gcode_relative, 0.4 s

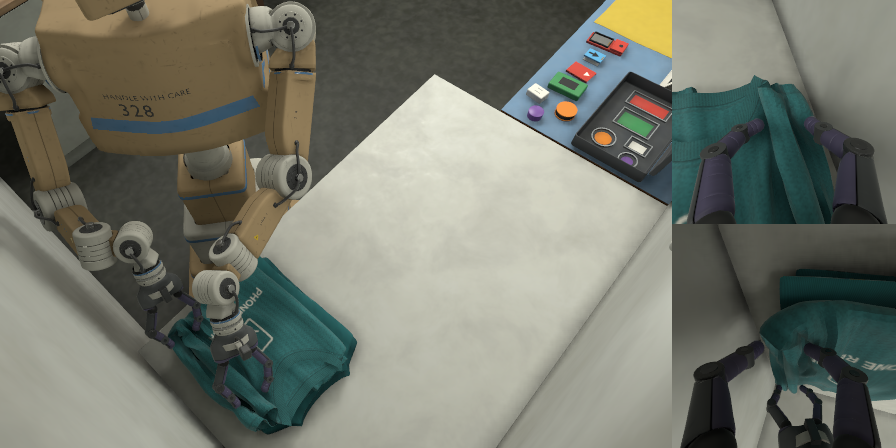R 500 -45 92, 55 16 -82, -58 78 -24, 46, tips 0 -31 146, 0 31 146. L 646 96 95, 70 10 -70, 41 -86 29, 47, tips 0 32 146, 0 -31 147. Base. Camera 892 306 1163, -49 1 -87, 12 99 -6

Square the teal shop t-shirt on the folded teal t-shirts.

T1 G91 G1 X3.8 Y-6.8 Z3.4 A-5.6 B-4.0 C-4.8 S46.1
T2 G91 G1 X5.8 Y-7.7 Z3.3 A-4.5 B-3.4 C-2.1 S46.4
